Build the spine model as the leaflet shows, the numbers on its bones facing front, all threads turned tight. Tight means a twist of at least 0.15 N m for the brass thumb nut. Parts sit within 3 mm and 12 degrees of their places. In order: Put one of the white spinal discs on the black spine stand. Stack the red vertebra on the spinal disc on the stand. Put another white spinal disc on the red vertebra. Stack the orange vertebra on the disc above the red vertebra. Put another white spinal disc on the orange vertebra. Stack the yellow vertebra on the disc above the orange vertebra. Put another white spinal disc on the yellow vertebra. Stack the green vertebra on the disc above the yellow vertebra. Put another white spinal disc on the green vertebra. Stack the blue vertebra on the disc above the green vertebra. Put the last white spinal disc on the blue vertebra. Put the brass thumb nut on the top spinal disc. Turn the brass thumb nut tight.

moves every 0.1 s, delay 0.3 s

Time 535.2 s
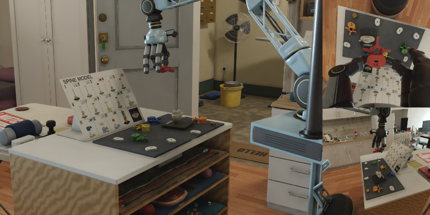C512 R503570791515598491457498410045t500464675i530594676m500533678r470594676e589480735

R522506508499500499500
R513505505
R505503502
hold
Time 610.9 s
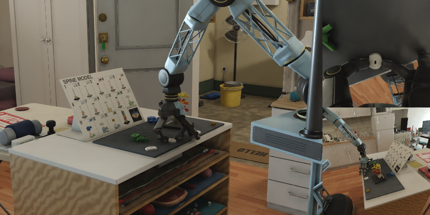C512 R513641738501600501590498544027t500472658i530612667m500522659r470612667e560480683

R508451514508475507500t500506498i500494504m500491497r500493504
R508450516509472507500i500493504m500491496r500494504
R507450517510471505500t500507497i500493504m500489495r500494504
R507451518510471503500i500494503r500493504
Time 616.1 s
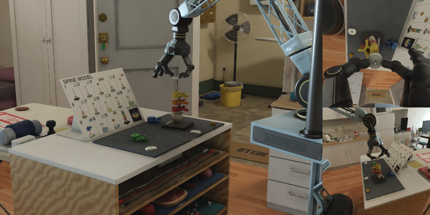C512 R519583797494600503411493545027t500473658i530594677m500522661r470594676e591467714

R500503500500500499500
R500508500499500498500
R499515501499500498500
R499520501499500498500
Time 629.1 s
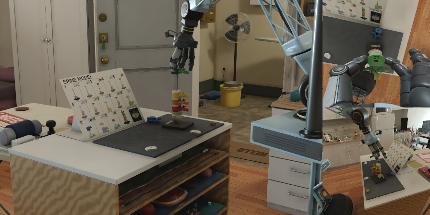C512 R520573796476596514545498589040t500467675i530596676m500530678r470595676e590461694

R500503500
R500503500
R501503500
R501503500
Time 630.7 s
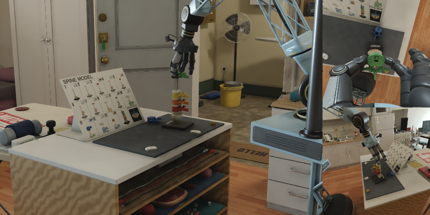C512 R520578797476596514545498589040t500467675i530596676m500530678r470595676e589463695

R500503500
R500502500
hold
hold
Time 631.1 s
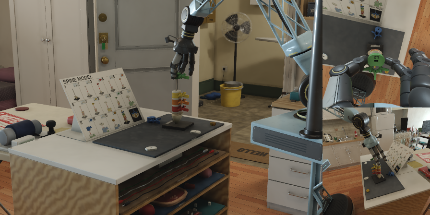C512 R520579797476596514545498589040t500467675i530596676m500530678r470595676e588463696

R500505500500500499500t500515496i500499500m500476492
R500510500499500498500t500514496m500478493
R499518500499500498500t500512497m500480494
R500523500t500511497m500482494
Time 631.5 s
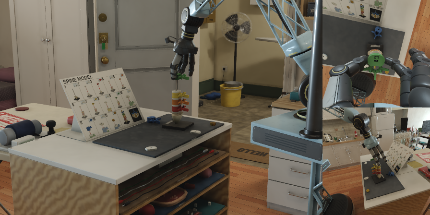C512 R520580797477596514545498589040t500467675i530595676m500530678r470595676e587463696

R500523500m500483495
R501519500t500510497
R500513501500500500500t500510498m500484496
R500507500
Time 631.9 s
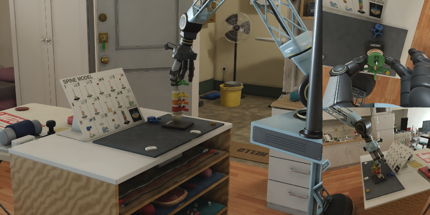C512 R520589797479597513545498589040t500467675i530594676m500530678r470595676e584466699

Rt500510498
R500501500
Rm500485496
hold
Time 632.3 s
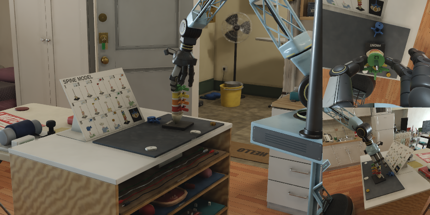C512 R520593797479597513545498589041t500466676i530594676m500530678r470595676e582467700

Rt500509498
Rt500500502i500505498m500495501r500505498
Rt500478507i500515492m500519506r500514493
Rt500455505i500521487m500544505r500520489
Rt500447499i500521486m500553500r500521486
Ri500516489m500539495r500516489
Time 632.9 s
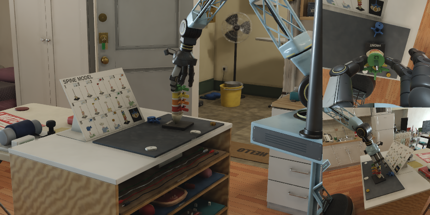C512 R520593797479597513545498589047t500462678i530599674m500532680r470600674e582467700

Rt500477493i500510492m500524494r500511491
Rt500489496i500506495
Rm500506498
hold
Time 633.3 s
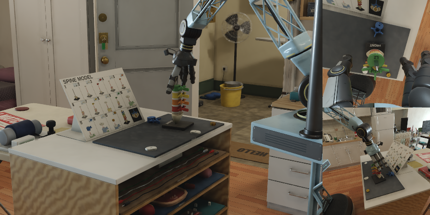C512 R520594797479597513545498589148t500413678i530622660m500585680r470621660e582467700

R500499499500499500500r500501499
R496496495502495499500
R490492489504491499500t500502500m500498500
R481487481507484498500t500504500m500497500
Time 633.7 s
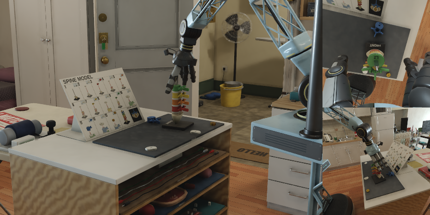C512 R520593797479597513543497590152t500407676i530625657m500590678r470624657e582467700

R476484474510477496500t500503501i500498502m500494502r500498502
R474487466510474495500t500500499i500499500m500499500r500500501
R474493461509475496500t500502499i500500499m500497499
R479505455506478497500t500506499i500501499m500495499e505494480
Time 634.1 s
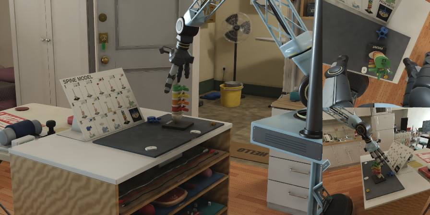C512 R513588789478596518521487597152t500411677i530625657m500587678r470624657e585464694

R485515449504481498500t500509500m500491500
R489523446502484499500t500510500m500490500r500501499
R493527447500488499500t500510500m500489500
R494529448499490500500t500508500m500489500
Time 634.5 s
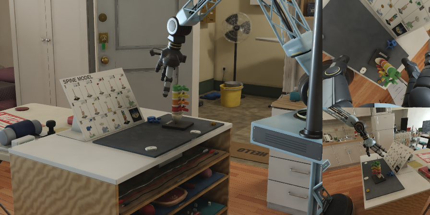C512 R503591766476595520484476596139t500417676i530625656m500579678r470623658e587461685

R494529447498491500500t500506500m500489500
R495529447498491500500t500506500m500489500
R495530447498492500500t500506500m500489500
R494531447498493500500t500508499m500488500
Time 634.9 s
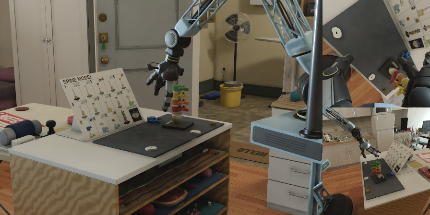C512 R500602746474595516470477593118t500426676i530625657m500568678r470623658e588461681

R494531449497493499500t500508499m500488500
R494532453497494499500t500509499m500488499
R495531460498495499500t500509500m500489494
R495525474499497500500t500509500m500489489
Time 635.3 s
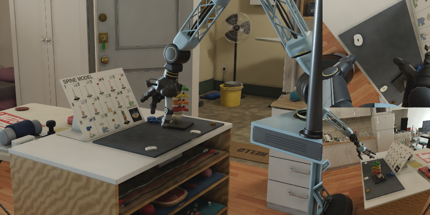C512 R498616723473596510460479589097t500434676i530625657m500554678r470623658e583463677

R496518487t500510500m500489485
R498510496t500510500m500490487
Rt500509498m500496493
Rt500510493m500498497
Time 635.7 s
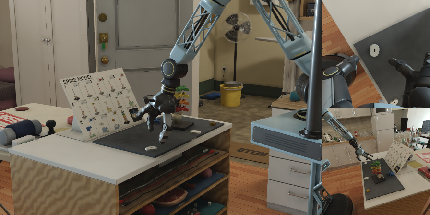C512 R496627711474596508455481587072t500443676i530625657m500538668r470623658e576467676

Rt500511488
Rt500511484
Rt500505491
Rt500502494
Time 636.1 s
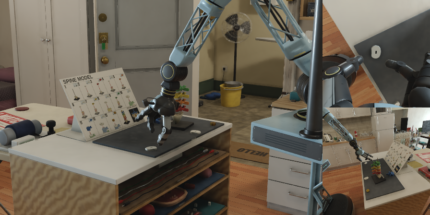C512 R496628710473596508455481587052t500458668i530625657m500533660r470623658e576467677

Rt500501497
Rt500502498
R498502500499500498500t500501501m500499500
R495505501498501494500t500501503i500497502m500495499r500500499
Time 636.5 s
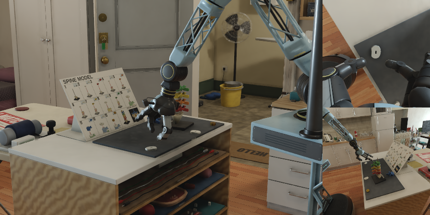C512 R496628710473596508455481587047t500463658i530625657m500533660r470623658e576467677

R492511502497502488500t500500501i500500501m500499500r500502498
R489519502496503483500m500499499r500502498
R489524503496503484500t500502498i500502499m500502500r500505496e459533489
R493525502498501490500
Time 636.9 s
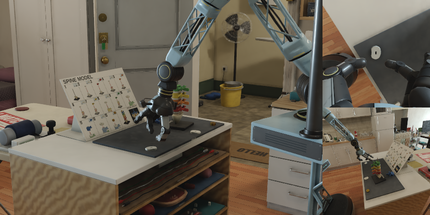C512 R494630711483598505455488589044t500464660i530623658m500530660r470621660e570471674

R497520501499500495500r500503497
R500513500
R500508500t500501500m500497500
Rt500505500m500493500
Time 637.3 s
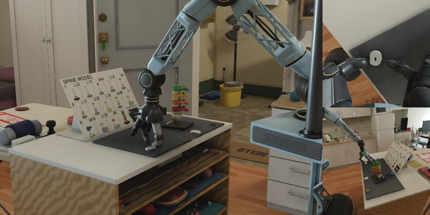C512 R491640711500600501457499590044t500465658i530625657m500532660r470625657e556483672

Rt500508500m500490500
Rt500506500m500496500
Rt500504500m500495500
Rt500498500m500500501
